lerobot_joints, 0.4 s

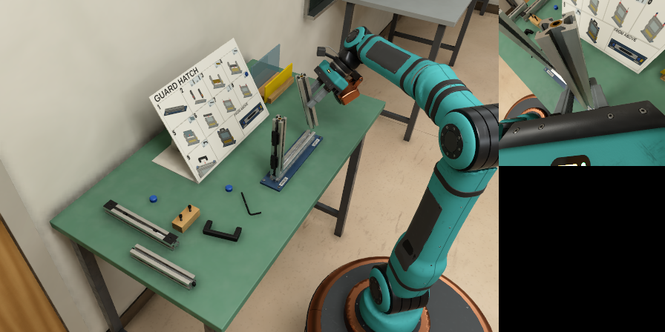R joints 44 -9 113 44 84 75, 516 -222 183, 42 55 -72, 80 -60 1, 30. Camera 17 824 977, 41 -60 -68, -82 -57 0
{"j1.pos": 43.6, "j2.pos": -8.8, "j3.pos": 112.7, "j4.pos": 43.7, "j5.pos": 84.2, "j6.pos": 75.2, "grip.pos": 27}

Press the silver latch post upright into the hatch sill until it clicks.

{"j1.pos": 49.5, "j2.pos": -20.2, "j3.pos": 125.6, "j4.pos": 59.3, "j5.pos": 60.5, "j6.pos": 90.8, "grip.pos": 0}
